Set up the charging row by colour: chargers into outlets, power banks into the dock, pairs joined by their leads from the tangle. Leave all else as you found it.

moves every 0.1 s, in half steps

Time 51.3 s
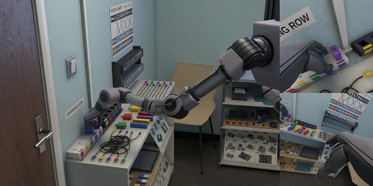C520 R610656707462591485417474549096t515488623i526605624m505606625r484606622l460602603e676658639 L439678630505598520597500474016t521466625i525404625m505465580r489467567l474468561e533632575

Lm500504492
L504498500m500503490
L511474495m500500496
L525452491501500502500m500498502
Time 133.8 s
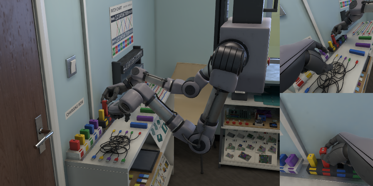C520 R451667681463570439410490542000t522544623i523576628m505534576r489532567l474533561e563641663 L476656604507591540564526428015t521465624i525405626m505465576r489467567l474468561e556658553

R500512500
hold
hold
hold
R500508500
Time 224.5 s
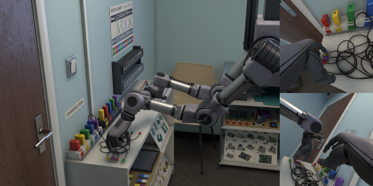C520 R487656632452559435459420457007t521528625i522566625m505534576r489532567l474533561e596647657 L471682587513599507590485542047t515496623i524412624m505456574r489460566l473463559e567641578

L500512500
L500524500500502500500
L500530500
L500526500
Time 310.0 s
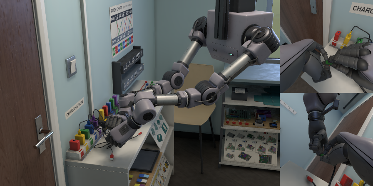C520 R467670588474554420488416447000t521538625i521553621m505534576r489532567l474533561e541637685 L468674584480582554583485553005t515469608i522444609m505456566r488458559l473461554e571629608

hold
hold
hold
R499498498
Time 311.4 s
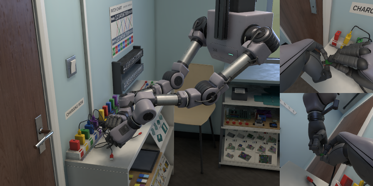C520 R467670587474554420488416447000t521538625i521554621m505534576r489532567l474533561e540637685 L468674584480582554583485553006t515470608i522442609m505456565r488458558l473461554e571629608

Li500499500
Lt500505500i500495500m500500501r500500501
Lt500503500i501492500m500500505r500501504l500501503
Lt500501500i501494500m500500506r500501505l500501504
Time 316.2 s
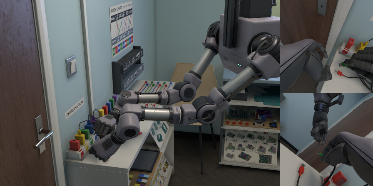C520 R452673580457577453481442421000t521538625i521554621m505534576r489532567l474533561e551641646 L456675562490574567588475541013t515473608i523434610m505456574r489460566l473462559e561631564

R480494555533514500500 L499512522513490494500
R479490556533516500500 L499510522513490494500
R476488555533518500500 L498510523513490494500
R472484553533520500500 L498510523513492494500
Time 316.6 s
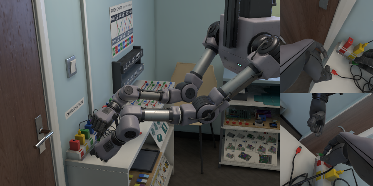C520 R447672593453586478471462412000t521538625i521554621m505534576r489532567l474533561e552641645 L456677567488567573583467544013t515473608i523434610m505456574r489460566l473462559e561632566

R469482552533520500500 L498510523513492494500
R467478549534518502500 L498510523513490494500
R465478546534516502500 L499512524513490494500
R462478541535514499500 L500512523513490494500
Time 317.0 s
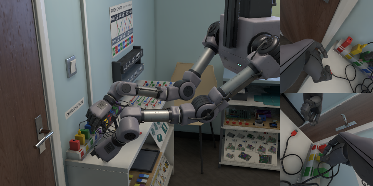C520 R440667605451587505460483410000t521538625i521554621m505534576r489532567l474533561e549637642 L455679572485561578579460546013t515473608i523434610m505456574r489460566l473462559e561632568

R459476533537512498500 L498510520513490494500
R456474528538510500500 L498510520513492494500
R461474524536508501500 L497508518511494495500
R466478524533508500500 L501508516510494496500
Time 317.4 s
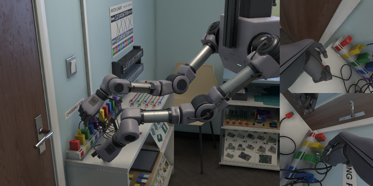C520 R431662611453583530454506411000t521538625i521554621m505534576r489532567l474533561e541628639 L455681576483554582575453547013t515473608i523434610m505456574r489460566l473462559e561632569

R477494519524506501500 L500506514508494497500
R487512513514502500500 L500506512505494497500
R497516507507500500500 L501504506503496498500
hold
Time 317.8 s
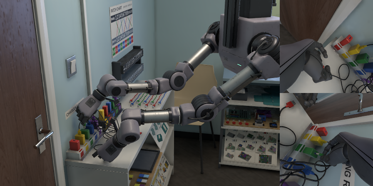C520 R429663614453579539452515413000t521538625i521554621m505534576r489532567l474533561e537623638 L455682579481552584572450548013t515473608i523434610m505456574r489460566l473462559e561632570

hold
hold
R497506499504508500500
R496512498506516499500
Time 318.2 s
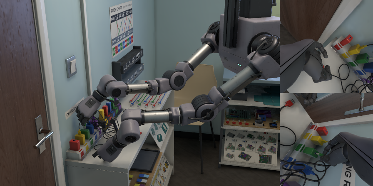C520 R428664614455579542449517415000t521538625i521554621m505534576r489532567l474533561e537622638 L455682578481552584572450548013t515473608i523434610m505456574r489460566l473462559e561632570

R497510495506512499500
hold
hold
R501500502
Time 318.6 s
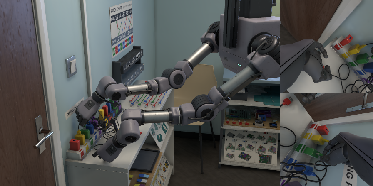C520 R428665614457578545446518418000t521538625i521554621m505534576r489532567l474533561e536620637 L455682578481552584572450548013t515473608i523434610m505456574r489460566l473462559e561632570

hold
hold
R501502502
R502504503499500498500
hold
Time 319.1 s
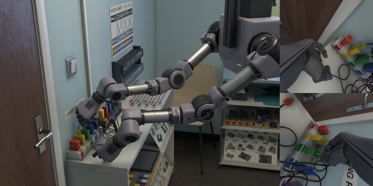C520 R429665614457578545446518417000t521538625i521554621m505534576r489532567l474533561e536621637 L455682578481552583572450548013t515473608i523434610m505456574r489460566l473462559e561632570

hold
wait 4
R501502502
hold
hold
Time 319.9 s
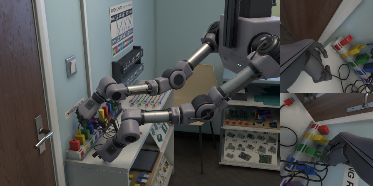C520 R429666614457579545447518417000t521538625i521554621m505534576r489532567l474533561e536621637 L455682578481552583572450548013t515473608i523434610m505456574r489460566l473462559e561632570

hold
R497500499
R497500499502502499500
hold
R499504498
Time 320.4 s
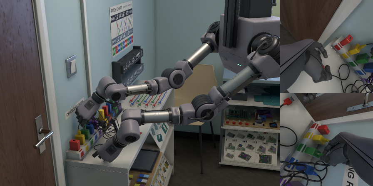C520 R428665614458579546446519418000t521538625i521554621m505534576r489532567l474533561e536620637 L455682578481552583572450548013t515473608i523434610m505456574r489460566l473462559e561632570

R500506500
R503508501498500501500
R503510501
R503512501498500501500
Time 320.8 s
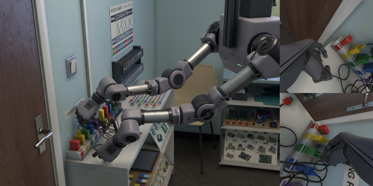C520 R428666614457578545446518418000t520538625i521554621m505534576r489532567l474533561e536620637 L455682578481552584572450548013t515473608i523434610m505456574r489460566l473462559e561632570

hold
hold
R504508502
R504504502 L500500500
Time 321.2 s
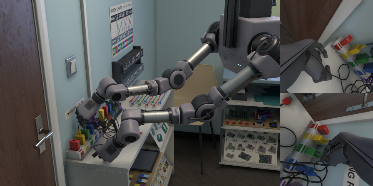C520 R428666614457578545446517418000t520538625i521554621m505534576r489532567l474533561e536621637 L455682578481552584572450548013t515473608i523434610m505456574r489460566l473462559e561632570

R501498502
R500492500503500498500
R500490500
R499494498
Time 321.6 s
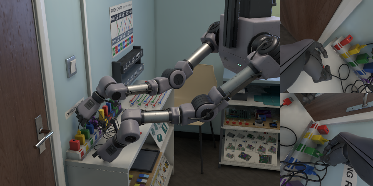C520 R428664614458578546446519418000t521538625i521554621m505534576r489532567l474533561e536620637 L455682578481552583572450548013t515473608i523434610m505456574r489460566l473462559e561632570

hold
R500500500
hold
R500500500500498500500
R500502500497492502500
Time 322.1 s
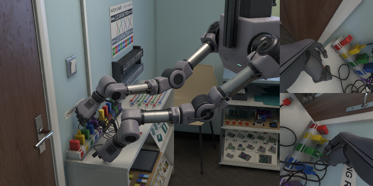C520 R428664614458578546446519418000t521538625i521554621m505534576r489532567l474533561e536620637 L455682578481552583572450548013t515473608i523434610m505456574r489460566l473462559e561632570

R501504502495486503500
R504504502493482504500
R504504502495482503500
R501502502497490502500
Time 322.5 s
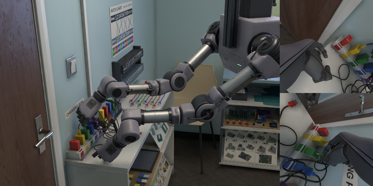C520 R429665614451579537456514411000t521538625i521554621m505534576r489532567l474533561e538625639 L455682578481552584572450548013t515473608i523434610m505456574r489460566l473462559e561632570

hold
hold
hold
R500500500497500499500
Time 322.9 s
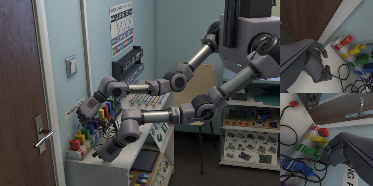C520 R429665614450579536457513411000t521538625i521554621m505534576r489532567l474533561e538625639 L455682578481552583572450548013t515473608i523434610m505456574r489460566l473462559e561632570

hold
R500502500
R500504500
R500506500499500498500
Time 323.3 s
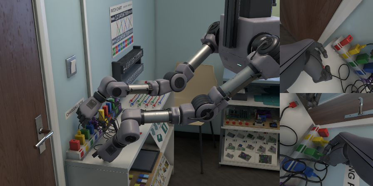C520 R429666614450579535457512411000t521538625i521554621m505534576r489532567l474533561e538625640 L455682578481552583572450548013t515473608i523434610m505456574r489460566l473462559e561632570

R501506502
R501508502498500501500
R502508499
R502506499498500501500
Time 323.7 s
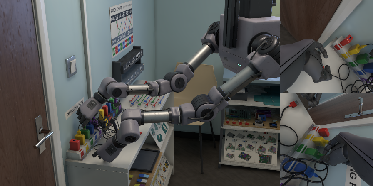C520 R429667614450579534457511411000t521538625i521554621m505534576r489532567l474533561e538626640 L455682578481552584572450548013t515473608i523434610m505456574r489460566l473462559e561632570

hold
hold
R502510499
R503514501
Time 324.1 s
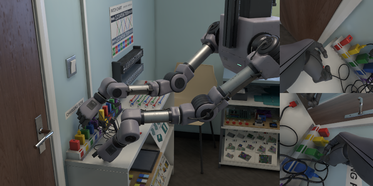C520 R429667614450579534457511411000t520538625i521554621m505534576r489532567l474533561e538626640 L455682578481552584572450548013t515473608i523434610m505456574r489460566l473462559e561632570

R503518501
R504520500
R506522501
R507526500
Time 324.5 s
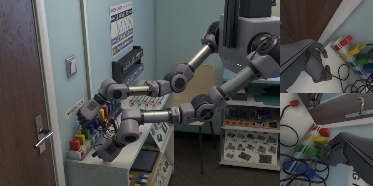C520 R428669614449579534456510411000t520538625i521554621m505534576r489532567l474533561e539626640 L455682578481552584572450548013t515473608i523434610m505456574r489460566l473462559e561632570

R506528501
R506528501
hold
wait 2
R506518501
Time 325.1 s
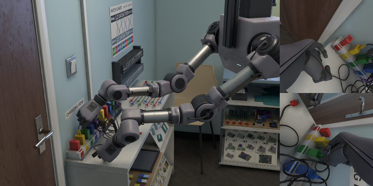C520 R428669614449579534456510411000t519538625i521553621m505534576r489532567l474533561e539626640 L454682578481552584572450548013t515473608i523434610m505456574r489460566l473462559e561632570

R503510501499500498500
R502504499
R500498500500500500500
R499496498
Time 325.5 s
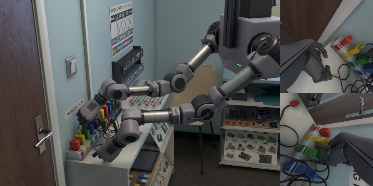C520 R428669614449579534456510411000t520538625i521554621m505534576r489532567l474533561e538626640 L455682578481552583572450548013t515473608i523434610m505456574r489460566l473462559e561632570

R499494498
hold
R499494498
hold
hold
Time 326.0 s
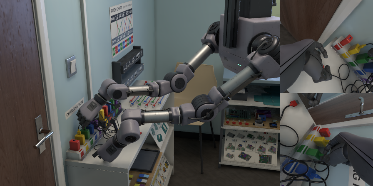C520 R428668614449579534456510411000t520538625i521554621m505534576r489532567l474533561e538626640 L455682578481552584572450548013t515473608i523434610m505456574r489460566l473462559e561632570

Rt501486500i501508500
Rt502477498i501511500
Rt503480497i501511499
R500502500t500486498i501514501
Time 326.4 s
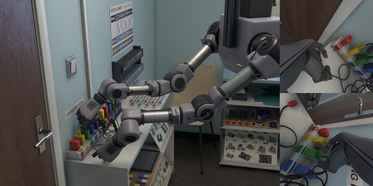C520 R428667613449579533456510411012t523522623i522563621m505534576r489532567l474533561e538626640 L455682578481552583572450548013t515473608i523434610m505456574r489460566l473462559e561632570

Rt498502501i500505503
Rt498507503i500499503
Rt499508502i500496502
Ri500497502
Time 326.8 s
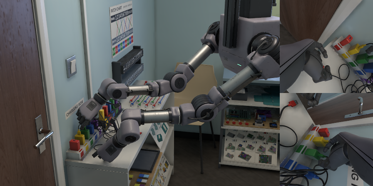C520 R428668614449579534456510411009t521526625i522567624m505534576r489532567l474533561e538626640 L455682578481552584572450548013t515473608i523434610m505456574r489460566l473462559e561632570

Rt500503500
hold
hold
hold
R507492496
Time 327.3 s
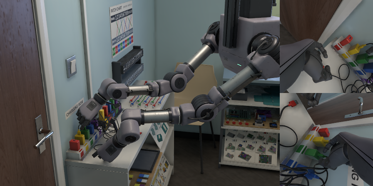C520 R428668614449579534456510411007t522528625i522566626m505534576r489532567l474533561e538626640 L455682578481552583572450548013t515473608i523434610m505456574r489460566l473462559e561632570

R514482491
R520470487
R522466486
R519468486
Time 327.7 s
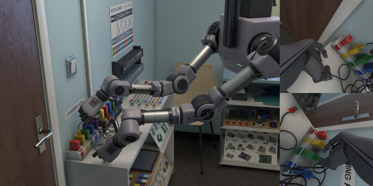C520 R432662611449579533456510411007t522528625i522566626m505534576r489532567l474533561e541628638 L455682578481552584572450548013t515473608i523434610m505456574r489460566l473462559e561632570

R514476489500500500500
R508486495
hold
R500500500
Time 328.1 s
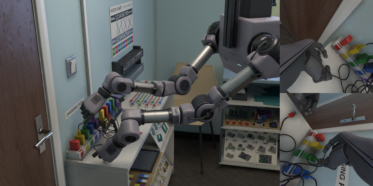C520 R434659610449579533456510411007t521528625i522566626m505534576r489532567l474533561e543628636 L455682578481552584572450548013t515473608i523434610m505456574r489460566l473462559e561632570

hold
hold
hold
R512494490493498497500 L508502490492500498500
R525490480484496493500 L515502479485500495500
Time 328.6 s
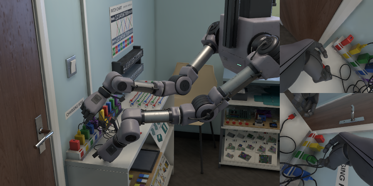C520 R435658608450581530457507410007t521528625i522566626m505534576r489532567l474533561e543628636 L456682577481555581572451549013t515473608i523434610m505456574r489460566l473462559e561633571

R533494474475492490500 L523500469479500492500
R536500470469490489500 L528498461473498491500
R536498468466488488500 L530498458470496490500
R537496465465486486500 L532498454472494489500
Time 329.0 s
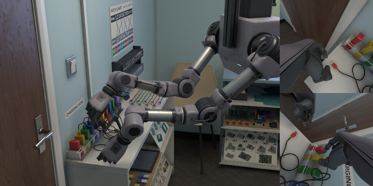C520 R443658601455589508464490407007t521528625i522566626m505534576r489532567l474533561e547632637 L462682568484570569567457560013t515473608i523434610m505456574r489460566l473462559e565636573

R536496463466484488500 L531498452473494491500
R536496463465484489500 L531496452470492490500
R536496463465484489500 L534496453470492490500
R537496465466482488500 L536496452472492489500
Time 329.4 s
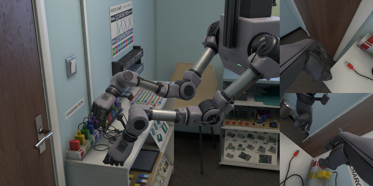C520 R451657592463591481473470408007t521528625i522566626m505534576r489532567l474533561e549636640 L469682557486584552561466572013t515473608i523434610m505456574r489460566l473462559e568639575

R537496465468484490500 L533496451472492489500
R537494465465484489500 L531494452472494489500
R536496468466486488500 L532492456472494489500
R534492472466486488500 L531494459473494491500
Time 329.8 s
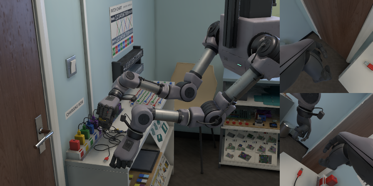C520 R460655584474586456480451415007t521528625i522566626m505534576r489532567l474533561e551640644 L476681547490594534555476580013t515473608i523434610m505456574r489460566l473462559e571641576

R530492476472488489500 L525494465479494492500
R524490482477490493500 L521494473483496492500
R514494489486494497500 L512496485490498495500
R505498497
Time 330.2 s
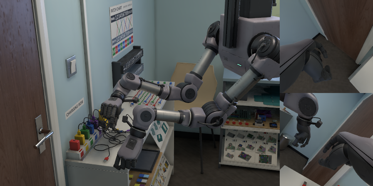C520 R464654580480580443482440422007t521528625i522566626m505534576r489532567l474533561e552642646 L480680541494597524552483584013t515473608i523434610m505456574r489460566l473462559e572642576

R500500500499500498500
hold
hold
hold
L500500500
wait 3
B499497495
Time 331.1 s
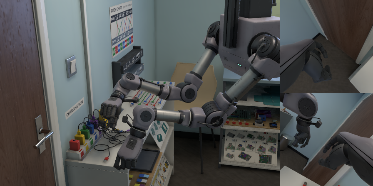C520 R464654581481580443482440422007t521528625i522566626m505534576r489532567l474533561e552642646 L480680542494597524552483584013t515473608i523434610m505456574r489460566l473462559e572642576

B495489481
L499500506 B489478463
B484470449
B483468444
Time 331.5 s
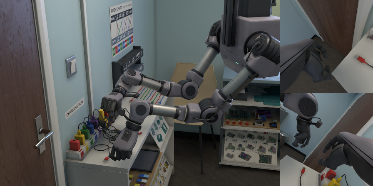C520 R462653598477580445476440423007t521528625i522566626m505534576r489532567l474533561e556642661 L475680558495597524558483580013t515473608i523434610m505456574r489460566l473462559e570642589

B485470447
B489477461
B494489481
hold
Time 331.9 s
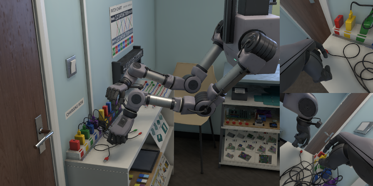C520 R464654634469580449466440427007t521528625i522566626m505534576r489532567l474533561e564642679 L471680593499597525568483571013t515473608i523434610m505456574r489460566l473462559e568642607

hold
hold
hold
hold
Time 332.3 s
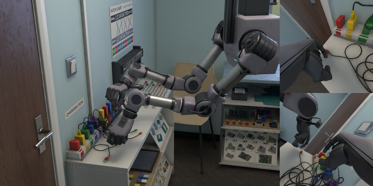C520 R464654632469580448466440427007t521528625i522566626m505534576r489532567l474533561e563642678 L471680591499597525568483571013t515473608i523434610m505456574r489460566l473462559e569642606

hold
hold
hold
R503502498496498500500 L494502499498510501500
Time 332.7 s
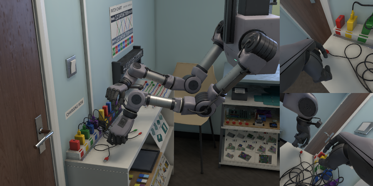C520 R464654632469580448466440427007t521528625i522566626m505534576r489532567l474533561e563642678 L471680591499597525568483571013t515473608i523434610m505456574r489460566l473462559e569642606

R508504495493498500500 L490504495497520499500
R510506494491496501500 L486504490496528500500
R512504493488496500500 L483504487496534500500
R514504491487496501500 L483504487494536501500
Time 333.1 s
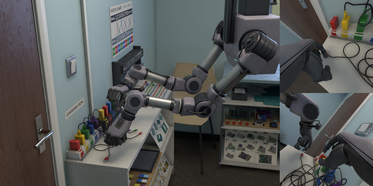C520 R466654631471576443468436430007t521528625i522566626m505534576r489532567l474533561e565643680 L468681589503598522580485558013t515473608i523434610m505456574r489460566l473462559e567642603

R515506490485494502500 L482504486492536503500
R517506489484494501500 L482504486493536504500
R516506492484494501500 L482502486493536504500
R515506490484494501500 L479502482493536507500
